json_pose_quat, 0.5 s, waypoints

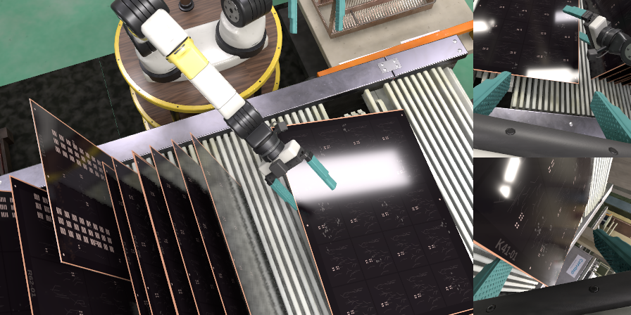R 740 109 1124, 75 44 -50, 3 72 69, 110. L 381 245 1299, 70 -23 -68, -13 -97 19, 110. Camera 1134 -167 2393, -40 9 -91, 31 95 -4
{"right": {"position": [0.740, 0.109, 1.124], "rotation": [0.374, 0.167, 0.850, 0.332], "gripper": 0.110}, "left": {"position": [0.381, 0.245, 1.299], "rotation": [0.112, 0.916, -0.026, 0.385], "gripper": 0.110}}

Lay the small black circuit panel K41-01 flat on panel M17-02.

{"right": {"position": [0.705, 0.113, 1.175], "rotation": [0.373, 0.165, 0.852, 0.327]}, "left": {"position": [0.380, 0.246, 1.298]}}
